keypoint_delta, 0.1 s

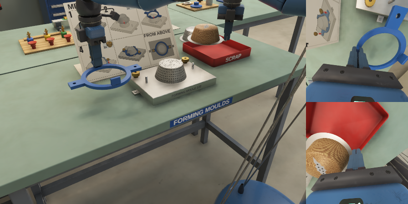R 296 367 1041, -1 100 -1, 97 1 -24, 1. L -193 357 795, 0 100 0, 51 0 -86, 7. Base. Camera 478, -1 55 84, 100 2 0

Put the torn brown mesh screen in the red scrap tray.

R528507537506501501497501503 L500499500497500506504500493 B500500500
